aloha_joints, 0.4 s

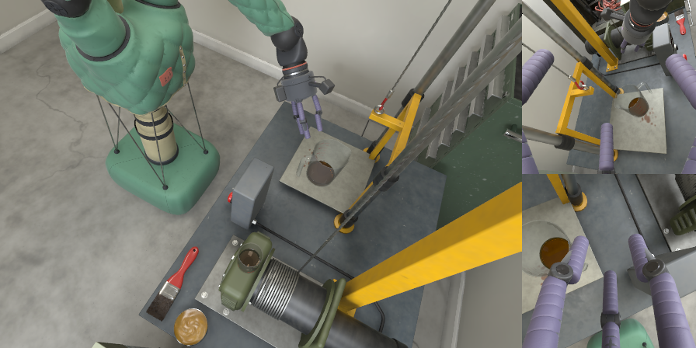R joints -16 43 13 85 94 -45 69, 705 -106 349, 58 -33 -74, 3 -91 42, 43. L joints 21 18 13 83 59 76 57, 596 203 580, 31 -92 -26, -95 -29 -9, 102. Torso joints 222. Camera 765 -656 964, -15 50 -85, 88 46 11
[0.359, 0.318, 0.232, 1.447, 1.030, 1.321, 0.988, 1.00, -0.278, 0.745, 0.227, 1.489, 1.639, -0.777, 1.203, 0.42, 0.222]

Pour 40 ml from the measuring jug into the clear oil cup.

[0.359, 0.318, 0.232, 1.447, 1.030, 1.322, 0.988, 1.00, -0.364, 1.008, 0.255, 1.315, 1.649, -0.940, 1.231, 0.42, 0.222]
